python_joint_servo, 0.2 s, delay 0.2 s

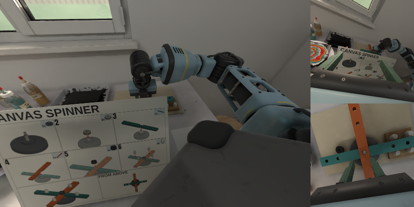R joints 123 54 -84 114 -103 96 92, 524 -286 93, 22 -15 -96, -56 -83 0, 46. L joints 102 43 -20 136 82 -83 -136, 431 125 351, 57 -72 -39, -70 -68 21, 110. Torso joints 325. Base. Head -43 43. Camera 200 -58 432, 53 -51 -68, -69 -73 0
right.servo_j([2.145, 0.941, -1.471, 1.981, -1.797, 1.679, 1.613])
right.gripper.move(0.046)
left.servo_j([1.773, 0.745, -0.347, 2.382, 1.429, -1.454, -2.378])
left.gripper.move(0.110)
torso.move(0.325)
base.move(0.000, 0.000, 0.000)
head.move(-0.759, 0.744)

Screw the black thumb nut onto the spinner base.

right.servo_j([2.126, 0.684, -1.434, 1.449, -1.643, 1.683, 1.351])
left.servo_j([1.773, 0.745, -0.347, 2.383, 1.430, -1.454, -2.377])
